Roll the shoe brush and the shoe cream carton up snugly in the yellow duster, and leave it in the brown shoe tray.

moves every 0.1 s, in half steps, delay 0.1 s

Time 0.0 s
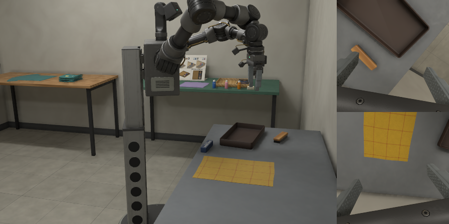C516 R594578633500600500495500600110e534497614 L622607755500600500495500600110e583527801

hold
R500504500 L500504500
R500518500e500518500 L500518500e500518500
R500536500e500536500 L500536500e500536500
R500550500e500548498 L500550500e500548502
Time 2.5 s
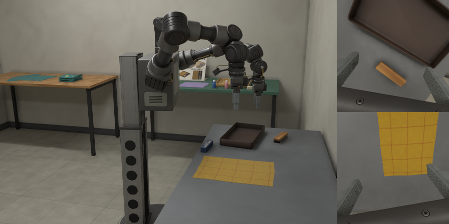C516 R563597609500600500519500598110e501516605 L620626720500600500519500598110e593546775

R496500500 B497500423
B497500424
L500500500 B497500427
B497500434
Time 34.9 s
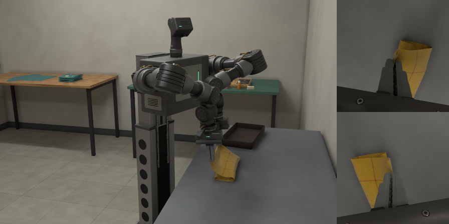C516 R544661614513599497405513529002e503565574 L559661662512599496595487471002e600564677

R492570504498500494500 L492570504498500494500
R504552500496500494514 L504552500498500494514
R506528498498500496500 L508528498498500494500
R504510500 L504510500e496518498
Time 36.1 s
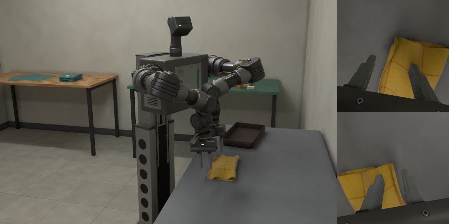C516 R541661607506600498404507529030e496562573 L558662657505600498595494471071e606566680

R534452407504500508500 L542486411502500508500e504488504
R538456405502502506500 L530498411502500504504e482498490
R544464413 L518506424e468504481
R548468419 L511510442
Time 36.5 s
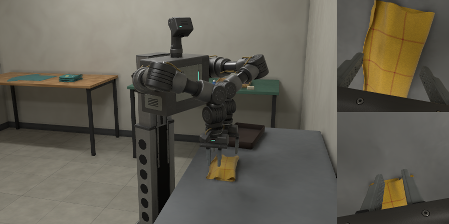C516 R548651587501600500404501530030e495556574 L566660639500600501596500471096e604566679

R546476433 L507508468
R535482449
R519490472 L500500500
hold
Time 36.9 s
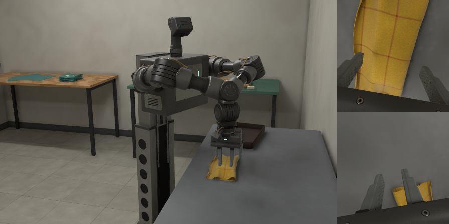C516 R557647574500600500404500530030e499555575 L567661633500600501596500471096e601566677

hold
hold
hold
L502514512
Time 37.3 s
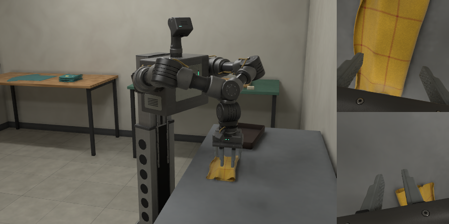C516 R557647574501600500404501530030e499555575 L567661633500600500596500471096e601566677

L502530522
L502544518
L502548508
L500544502
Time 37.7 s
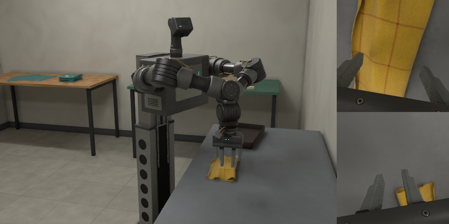C516 R557646574501600500404501530030e499555575 L568668636500600500596500471096e603572677

L498534500
L500520500
hold
hold
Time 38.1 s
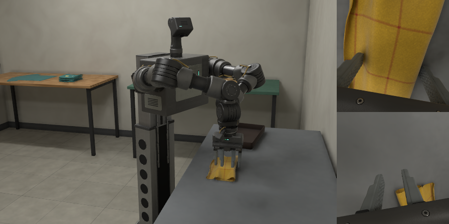C516 R557647574501600500405501530030e499555575 L567674636500600500596500471096e602576677

L500498500498500500460
L500498500500500500460
L500500500500500500460
L500500500500500500460
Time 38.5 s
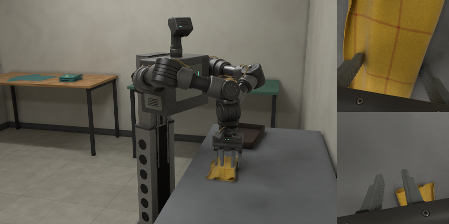C516 R557647574501600500405501530030e499555575 L567674636500600500596500471083e602576677

L500500502500500500490
L500502502500500500490
L496500502500500498490
L496500500500500498490
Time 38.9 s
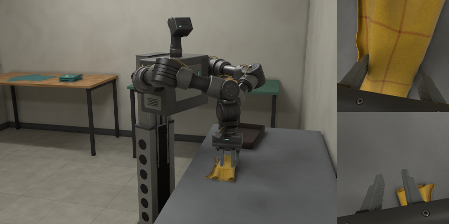C516 R557647574501600500405501530030e499555575 L568673636499600500596501471070e603576677

L498500500500500498490
L500500500500502502490
L502500500500500498490
L498502500500500498490
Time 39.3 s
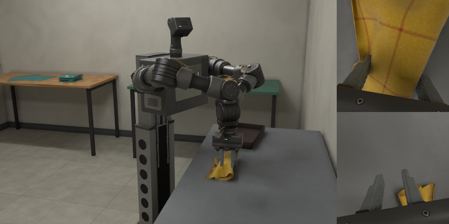C516 R557646574501600500405501530030e499555575 L567673636500600500596500470065e602576677

L498496502500500500490
L504472506500502500490
L512444510500504500490
L522418520500508500490
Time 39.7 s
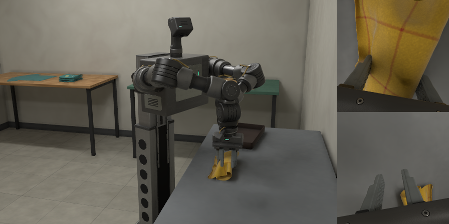C516 R557647574501600500405501530030e499555575 L567670637500600500595500470063e604572678

L531408533500510500500
L547422551500510500500e557434547
L565446567500510500500e573448562
L576472580500510500500e578468570
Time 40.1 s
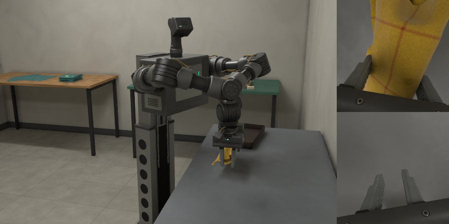C516 R557647574501600500405501530030e499555575 L575654645501600500593499463063e615559687

L582490584502510500500e580482576
L582500584502510500500e576492580
L582500584502510500500e576496588
L580498584500510500500e568494592
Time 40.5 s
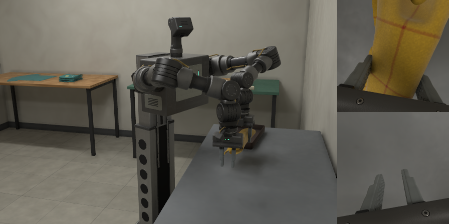C516 R557647574501600500404501530030e499555575 L591652662501600500590499457063e631557704

L580498584500510500500e562494595
L582498586500510500500e558494603
L582500586502508500500e550494605
L580500586502508500500
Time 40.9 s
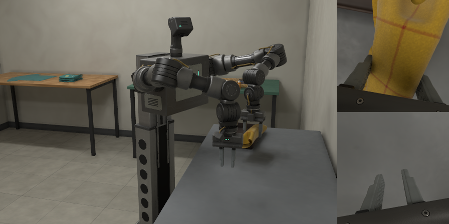C516 R557647574501600500405501530030e499555575 L608651680500600499587499450063e643556725

L580500584500510500500
L576500578500508500500
L570504574
L557504559500502498500e512502576
